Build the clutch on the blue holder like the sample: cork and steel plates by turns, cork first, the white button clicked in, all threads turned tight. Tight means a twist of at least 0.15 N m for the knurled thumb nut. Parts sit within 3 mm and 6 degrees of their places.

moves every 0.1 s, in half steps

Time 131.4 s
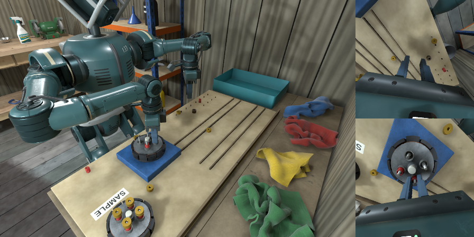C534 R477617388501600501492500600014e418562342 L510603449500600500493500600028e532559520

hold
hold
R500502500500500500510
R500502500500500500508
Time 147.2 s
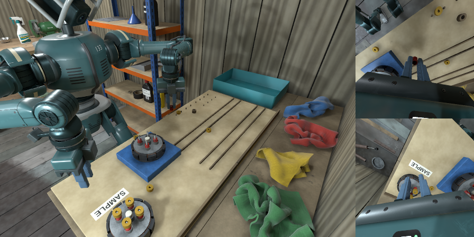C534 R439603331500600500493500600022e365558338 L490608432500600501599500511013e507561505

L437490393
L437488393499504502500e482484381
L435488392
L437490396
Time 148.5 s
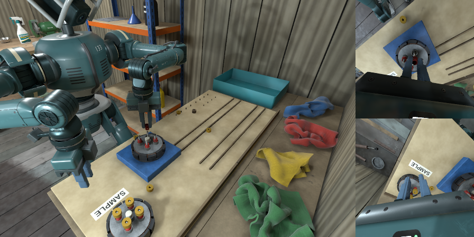C534 R439603331500600500493500600022e365558338 L469606395500600500600500507013e497559465

L497514501503500499500
L497518501506500499500
L500518500
L500520500
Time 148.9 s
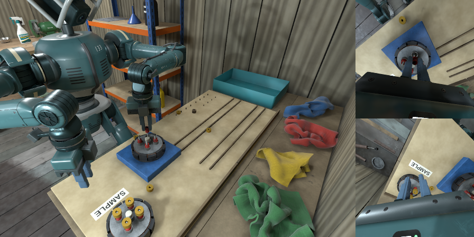C534 R439603331500600500493500600022e365558338 L468610395500600502600500507013e497561464

L500526500
L500530500
L500532500
L500528500
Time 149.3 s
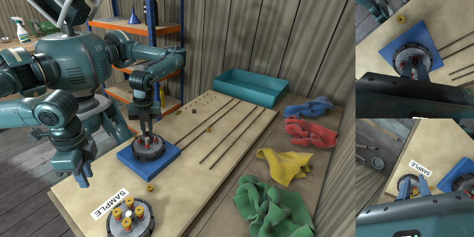C534 R439603331500600500493500600022e365558338 L468616395500600502600500507013e497564464

L500518500
hold
L500502500
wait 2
L500502500500500500510
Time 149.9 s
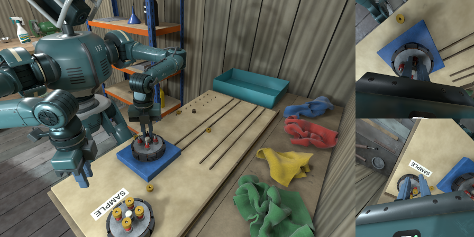C534 R439603331500600500493500600022e365558338 L468618395500600502600500507013e497565464

L500502500500500500509
hold
hold
L500476500
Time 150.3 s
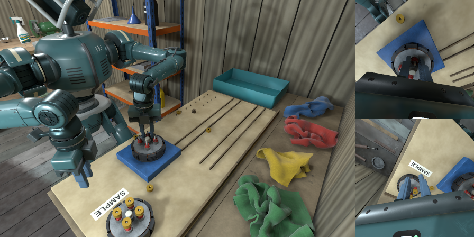C534 R439603331500600500493500600022e365558338 L468618395500600502600500507022e497565464

L502436501e501462503
L524420510500496500512e508456517
L559438529500488500500e520466543
L594478546500480500500
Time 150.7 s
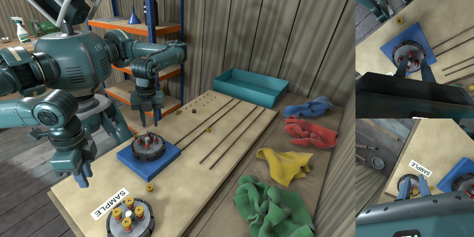C534 R439603331500600500493500600022e365557338 L474605398500600502599500511034e499558468

L609518555500472500500
L613542557500466500500
L614552558501462498500
L615552557501462498500
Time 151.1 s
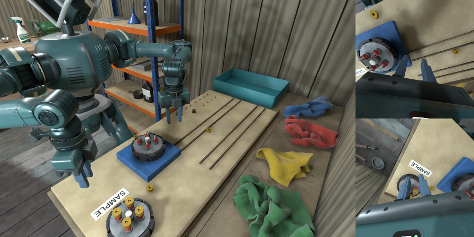C534 R439603331500600500493500600022e365558338 L497611410500600502594500533034e504562484

L614550556501462498500e511518558
L615550557501462498500e508512552
Re500498500 L613550557501466498500
L602550551498472499500
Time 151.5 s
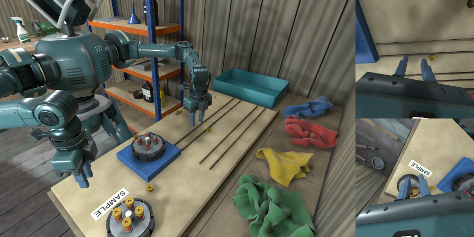C534 R439603331500600500493500600022e365558338 L520622421499600503582499557034e506566494

L583548541498482499500
L552540527501490498500
L523518512501496498500
hold
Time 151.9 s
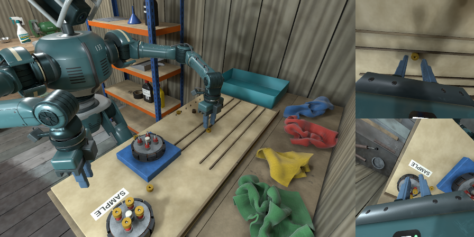C534 R439603331500600500493500600022e365557338 L532629427499600502577499564034e506569497

L498500499
hold
hold
L500514500
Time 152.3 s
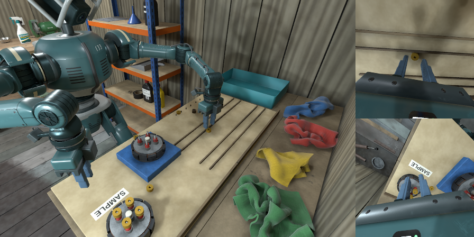C534 R439603331500600500493500600022e365557338 L532630427500600502577499564034e506569497

L500528500
L500534500
L500530500
L500520500
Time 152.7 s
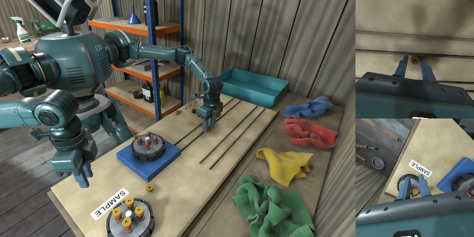C534 R439603331500600500493500600022e365557338 L532635427500600502577499564034e506571496

L499510502
hold
hold
L500506500500500500466
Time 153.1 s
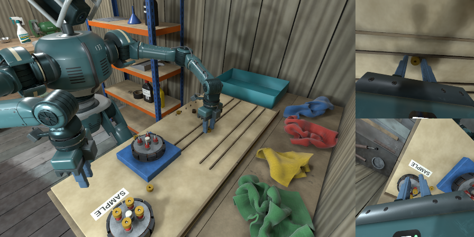C534 R439603331500600500493500600022e365557338 L532636427500600502577499564034e506572497

hold
hold
hold
hold
hold
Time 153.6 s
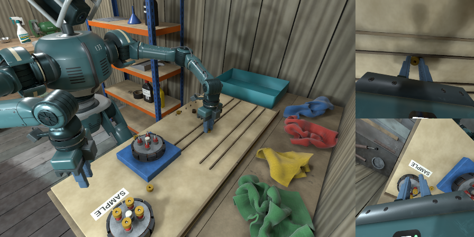C534 R439603331500600500493500600022e365557338 L531636427499600501577500564021e506572496

L502506504503498499512
hold
L502506504
hold
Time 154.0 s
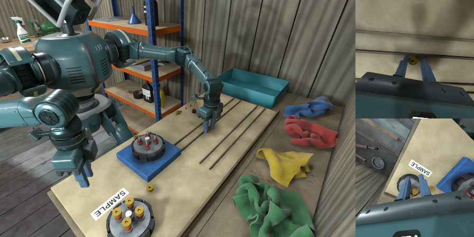C534 R439603332500600500493500600022e365557338 L532636427500600502576499565033e506572496

L497490498
L498464499
L500452500
L502470501
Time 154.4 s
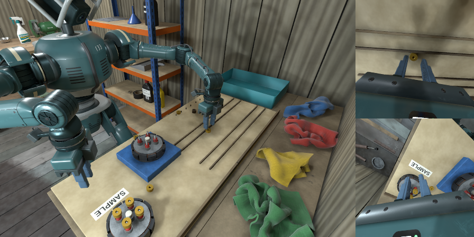C534 R439603331500600500493500600022e365557338 L532630427500600502576499565033e506570497

L500492500
hold
hold
L498508499498478499500
